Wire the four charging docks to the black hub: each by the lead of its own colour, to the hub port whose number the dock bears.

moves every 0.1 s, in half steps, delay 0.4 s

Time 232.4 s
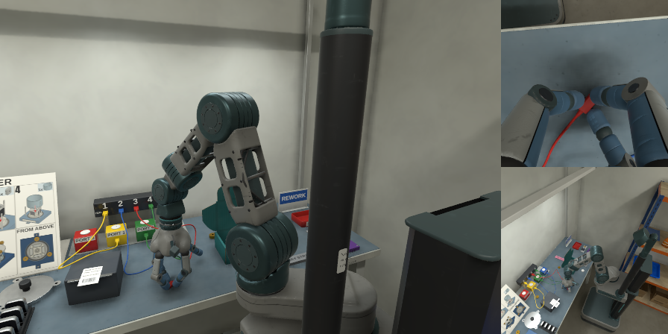C516 R446631424497600493410500543012t500486658i522500656m500517658r369500631e489516397

Rt500501501
hold
hold
Rt500497500m500502500
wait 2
Rt500497500m500502500
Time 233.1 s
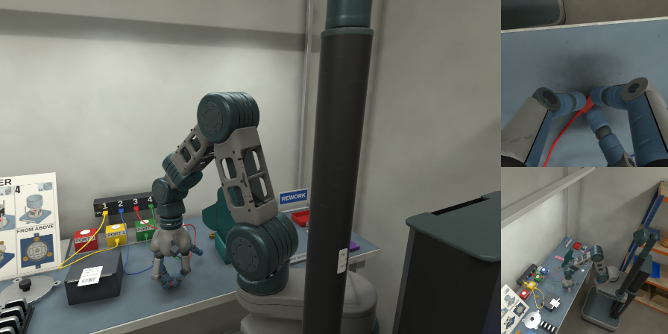C516 R447631424497600493410500543010t500489658i522500656m500517658r369500631e489516397

Rt500497500
hold
Rt500497499m500503500
Rm500504501
Rt500497499
Rt500495500m500506502
Rt500494502
Rt500493502
R500500500
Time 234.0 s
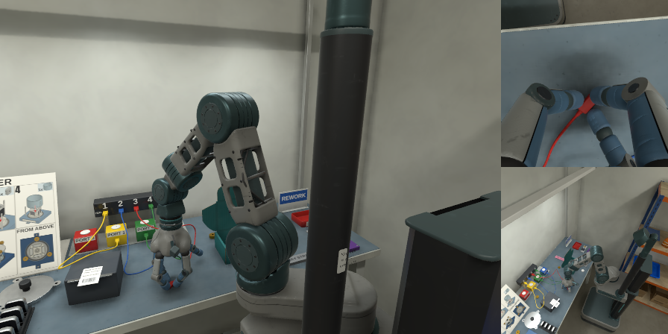C516 R446631424497600493410500543015t500485657i522500656m500518657r369500631e489516397

R500488500t500494502
R500474500t500493502
R500462500t500498501m500500501
R500456500t500502499m500499499
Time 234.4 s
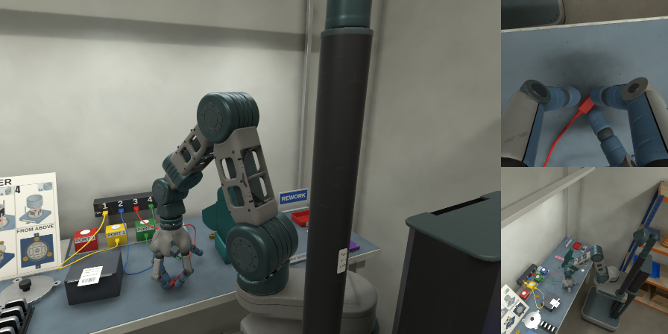C516 R447631424497600493410500543021t500480657i522500656m500520657r369500631e489516397

R500462500t500504498
R502472501t500504498m500500499
Rm500500499
R500496500
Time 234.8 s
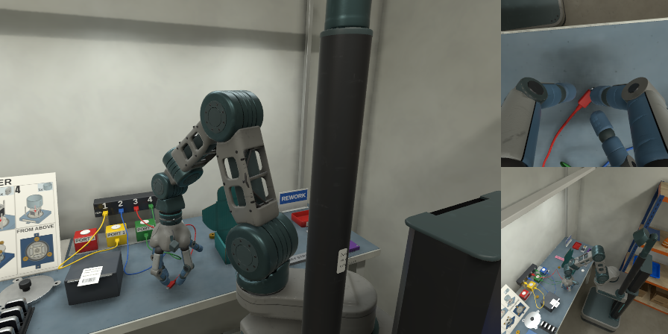C516 R446626424497600493410500544032t500473659i522500656m500523659r369500631e492514395

hold
hold
Ri502500501
hold
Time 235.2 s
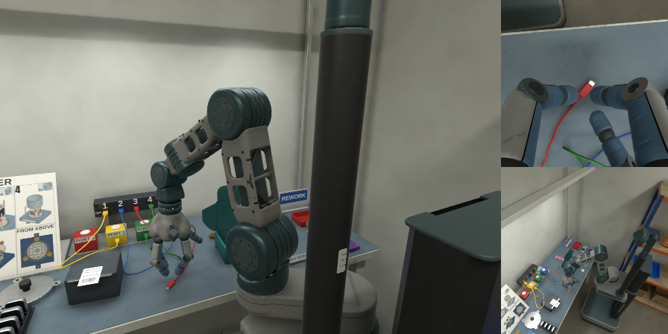C516 R447620424497600493410500544026t500477657i522500656m500522658r369500631e495513393

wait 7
R499514504499494502500
R499528508497490501500
R500538511497486501500
R499538508497486501500
R500532504
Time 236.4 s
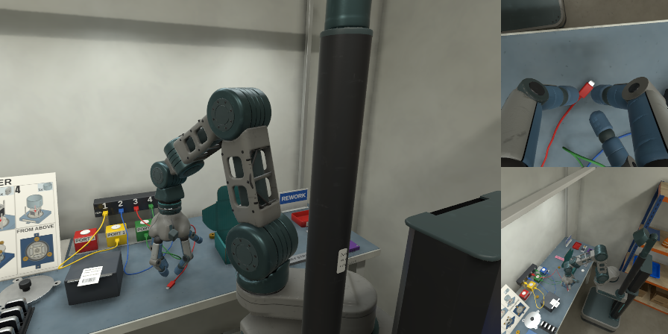C516 R446621425496600493409500542026t500478657i524500657m500522657r369500631e495514394

R499522502
R500516500
R500512500
R501508498500498500500
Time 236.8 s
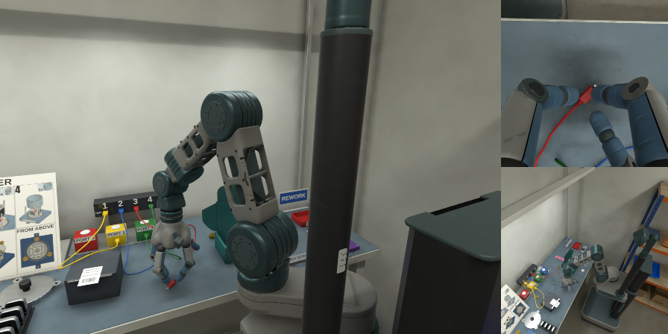C516 R446628426497599490406500534026t500478657i524500657m500522657r369500631e491515398

R500506496
R498506493
R498504493i501500501
R500504496
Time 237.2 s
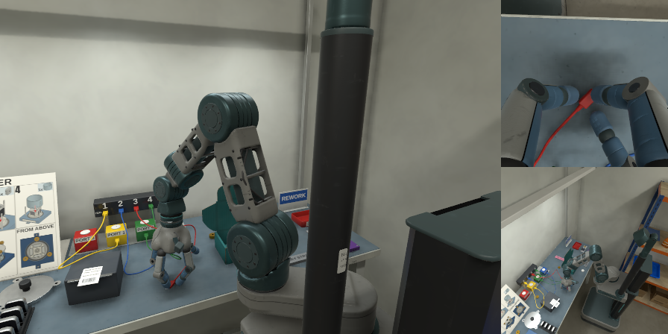C516 R446631426496599490406500534026t500478657i523500656m500522657r369500631e489516400

hold
Rt500500501m500500501
hold
Rt500503500m500498500
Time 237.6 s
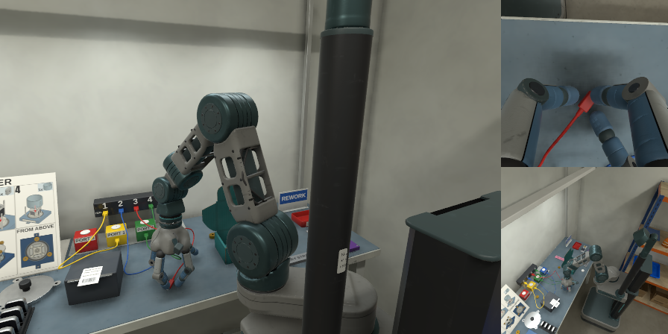C516 R446631425497599490406500534025t500478657i523500656m500522657r369500631e489516400

Rt500503500m500498500
hold
Rt500503501
Rt500503501
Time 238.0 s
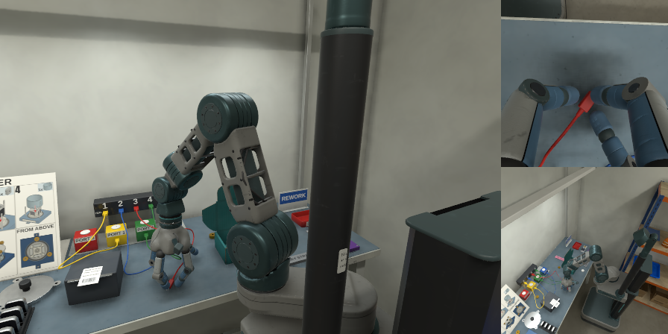C516 R446631425497599490406500534025t500478658i523500657m500522658r369500631e489516400

Rm500500501
Rt500503500m500499500
hold
hold
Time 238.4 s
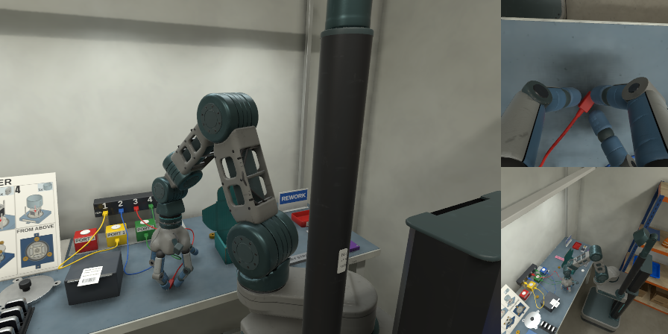C516 R446631425497599490406500534020t500482658i523500657m500520658r369500631e489516400

Rt500502500m500499500
hold
hold
hold
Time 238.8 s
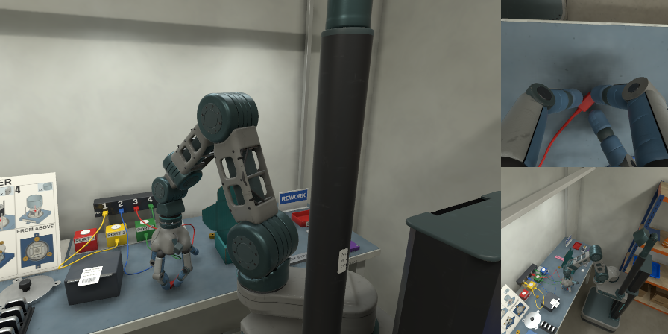C516 R446631425497599490406501534017t500484658i524500657m500520658r369500631e489516400

hold
Rt500504500m500498500
hold
Rm500498500
Rt500501500m500498500
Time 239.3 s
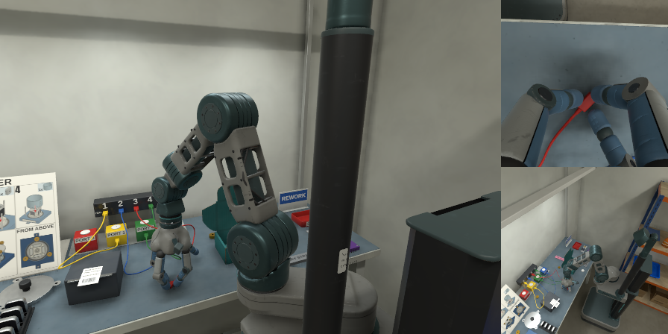C516 R446631425497599490406501534016t500484659i524500657m500519658r369500631e489516400

Rm500498500
Rm500498500
Rm500498500
Rm500498500
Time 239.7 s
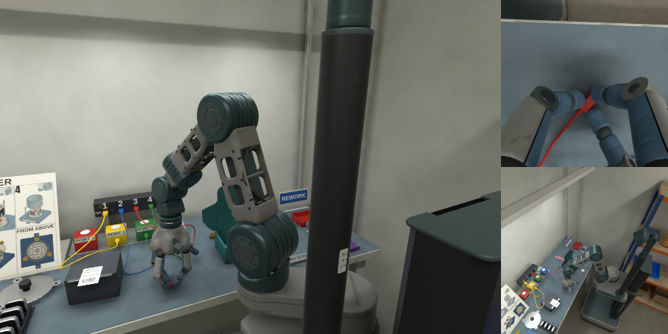C516 R446631425497599490406501534011t500487659i524500657m500517658r369500631e489516400

Rm500498500
Rm500498500
Rm500498500
Rm500498500
Rt500497500m500502500
hold
hold
Rt500497500m500502500
Rt500497500m500502500
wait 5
R503490499
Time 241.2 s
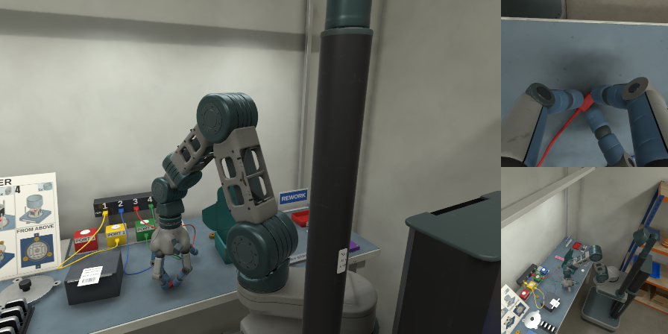C516 R446631425497599490406500533012t500485657i524500657m500515657r369500631e489516400

R503476499
R500462500t500496500m500504501
R500456500m500502500
R500462500m500502500
R500472500t500497500m500502500
R500486500t500498500
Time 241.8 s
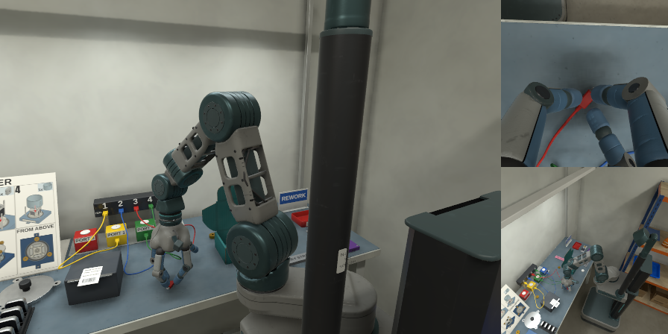C516 R446626425497599490406500534016t500482658i524500657m500517658r369500631e492515398

R500496500m500502500
Rm500502500
Rm500502500
hold
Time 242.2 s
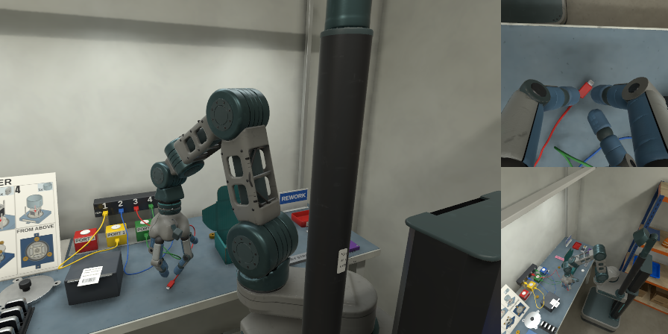C516 R446620425497599490406500534023t500478658i524500657m500520658r369500631e495514395

hold
hold
hold
hold
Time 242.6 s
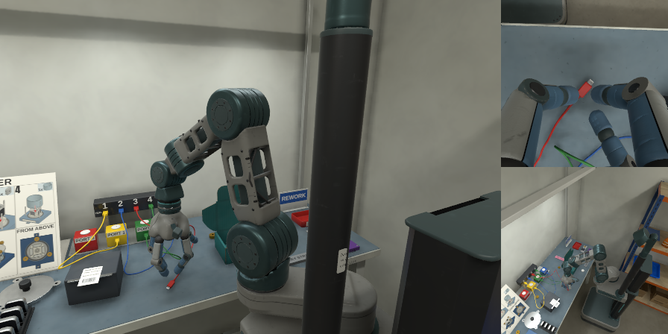C516 R446620425497599490406500534025t500478658i524500657m500522658r369500631e495514395

hold
R499512502500498500500
R500526504502494501500
R502536507503490499500
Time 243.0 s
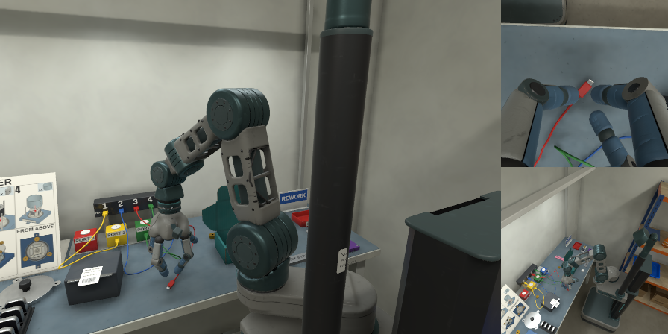C516 R446620425497599490406500534025t500478658i524500657m500522658r369500631e495514395

R502536507503490499500
R500530504
R501522503
R500516500
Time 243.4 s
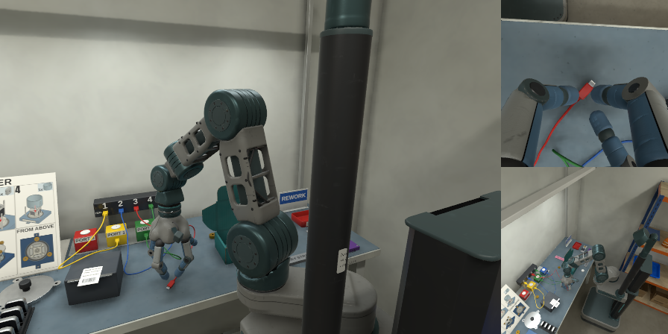C516 R446625426497600491404500529025t500478658i524500657m500522658r369500631e492515398

R500512500
R500506496
R500506496
R498506493
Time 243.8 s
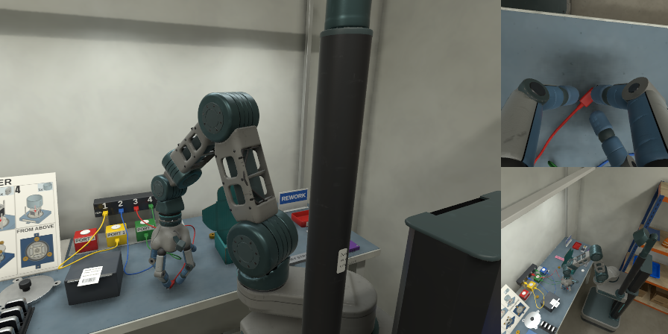C516 R446630426498600491404500527025t500478658i524500657m500522658r369500631e490516400

R498504493
hold
hold
hold
